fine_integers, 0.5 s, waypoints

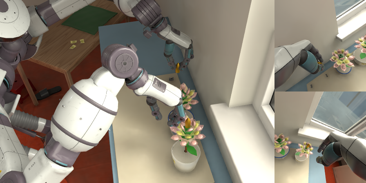R 767 -372 362, -1 0 -100, 97 -26 0, 19, tips 21 39 153, 30 77 155, 5 78 155. L 829 -64 294, -2 -11 -99, -100 -1 2, 10, tips 22 -42 153, 30 -70 155, 5 -73 155. Camera 745 -969 1100, -6 69 -72, 100 2 -7
76655,-37199,36214,-24906,-19112,80,1856,2131,3861,15339,2994,7736,15499,543,7778,15478,82879,-6429,29433,21633,-21433,967,961,2172,-4194,15325,2977,-7047,15477,532,-7343,15529

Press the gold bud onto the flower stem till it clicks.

76629,-37301,36174,-24901,-19109,64,1896,2150,3871,15267,2995,7730,15500,541,7771,15481,83802,-16244,31217,21895,-21126,931,0,2272,-4894,15124,2977,-6647,15377,606,-6986,15378
